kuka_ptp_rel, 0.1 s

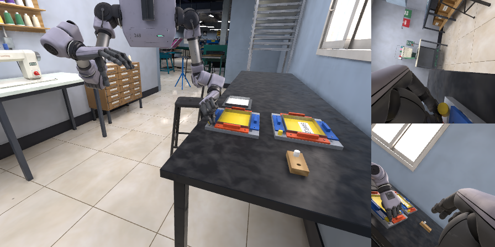R joints 21 10 117 78 -92 -40, 487 -92 1034, 11 55 -83, 17 81 56, 96, tips 15 -12 123, 26 105 124, 5 106 125, -16 106 122, -40 102 103. L joints -14 13 120 33 -45 -69, 474 275 837, 64 21 -74, -51 84 -21, 0, tips 15 -41 124, 21 -51 126, 5 -44 71, -11 -40 63, -27 -37 57. Torso joints 450. Base. Camera 1167 78 1132, -91 11 -40, 11 99 2

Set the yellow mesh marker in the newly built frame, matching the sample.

L: PTP_REL {A1 0.02, A2 0.18, A3 -0.06, A4 0.11, A5 0.08, A6 0.06}
L: SET_ring({ring_x 0.0, ring_y -0.5, ring_z -1.0})
